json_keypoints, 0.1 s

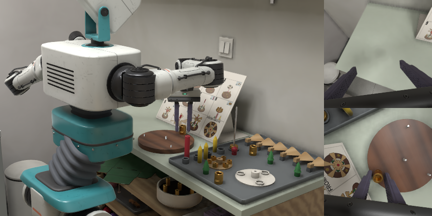R 501 42 46, 0 0 -100, -79 61 0, 37. L 371 474 159, 47 17 -87, 34 -94 0, 128. Base. Camera -683 -1168 618, 64 72 -28, 75 -66 2
{"right": {"points": [500.1, 41.5, 165.8, 523.1, 24.5, 45.8, 478.0, 58.9, 45.7]}, "left": {"points": [314.5, 454.1, 262.7, 396.3, 404.9, 159.0, 345.8, 544.0, 158.7]}, "base": [0.0, 0.0, 0.000]}

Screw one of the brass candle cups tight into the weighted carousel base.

{"right": {"points": [500.0, 41.5, 165.6, 521.8, 25.3, 45.7, 479.2, 58.0, 45.6]}, "left": {"points": [314.4, 454.1, 262.5, 396.2, 404.8, 158.8, 345.7, 543.9, 158.5]}, "base": [-0.1, 0.0, 0.000]}
